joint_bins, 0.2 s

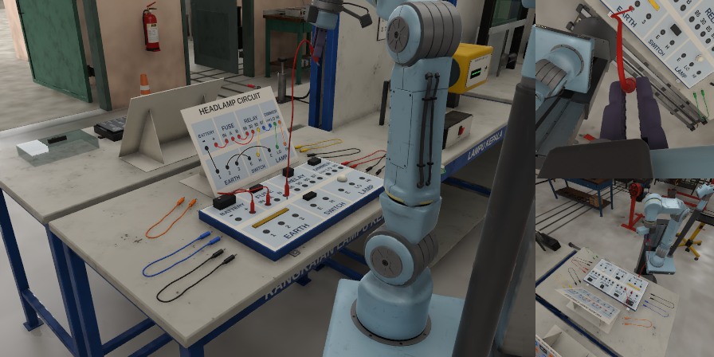R joints 26 -1 -27 78 -34 126 -122, 289 -260 475, 17 8 -98, 44 -90 0, 11. Torso joints 516. Base. Camera 112 801 666, 24 -87 -43, -96 -27 0

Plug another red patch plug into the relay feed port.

132 131 124 125 128 131 119 0 128 128 128 128
